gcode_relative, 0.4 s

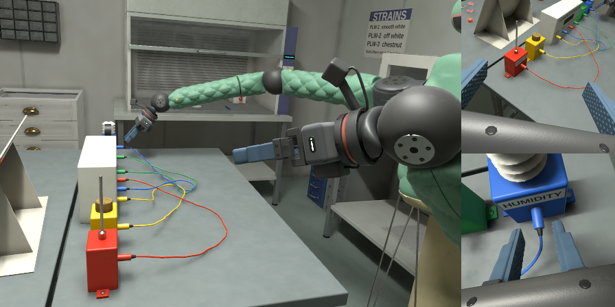R 647 -1083 89, 62 -22 -76, -33 -94 1, 33. L 861 25 362, 20 -91 -37, -98 -19 -7, 110. Camera 1222 411 512, -58 -77 -28, -81 58 7

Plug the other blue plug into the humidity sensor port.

T1 G91 G1 X-56.1 Y21.1 Z52.5
T2 G91 G1 X-0.6 Y1.4 Z0.5
